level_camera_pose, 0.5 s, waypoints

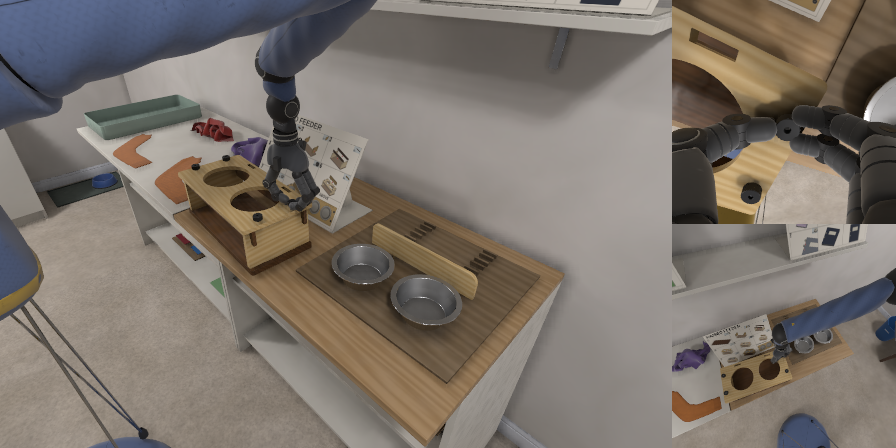R -119 529 879, 0 100 0, 88 0 -48, 13, tips 0 -18 158, 15 17 159, -15 17 159. Base. Camera 685, 0 56 83, 100 0 0
R470632470500600500588500452013t500500500i500500500m500500500 B500500500

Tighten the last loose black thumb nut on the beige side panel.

R471632471500600501508501400000t500503498i500496498m500496498
